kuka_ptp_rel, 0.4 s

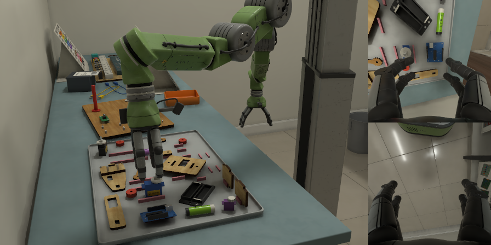R joints 92 -16 32 37 163 63 63, 70 -457 602, 0 0 -100, 99 13 0, 126, tips 18 -74 147, 18 74 147, -18 74 147, -18 -74 147. L joints 47 26 27 48 130 116 19, 427 645 929, -7 20 -98, -28 94 22, 63, tips 18 40 147, 18 -39 147, -18 -39 146, -18 39 147. Torso joints 790. Base. Camera 284 1371 1314, 8 -93 -36, -100 -7 -3

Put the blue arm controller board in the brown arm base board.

R: PTP_REL {A1 0.01, A2 0.10, A3 -0.07, A4 -0.08, A5 0.01, A6 -0.03, A7 0.00}
L: PTP_REL {A1 2.58, A2 5.03, A3 -7.88, A4 -4.02, A5 4.98, A6 -10.81, A7 6.75}
L: GRIP(63.2)
